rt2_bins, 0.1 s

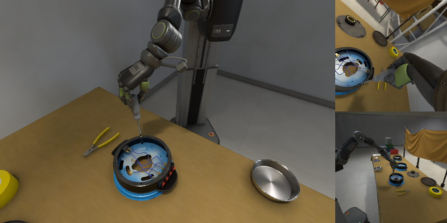R 485 -456 260, -11 -9 -99, 37 -93 5, 18, tips 18 32 113, 25 65 113, 9 66 114, -12 41 61, -26 46 51. Camera 909 -435 579, -73 16 -66, 20 98 2

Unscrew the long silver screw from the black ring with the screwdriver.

0 129 129 128 129 129 167 247 128 128 128 128 128 128 128 128 128 128 128 128 128 128 128
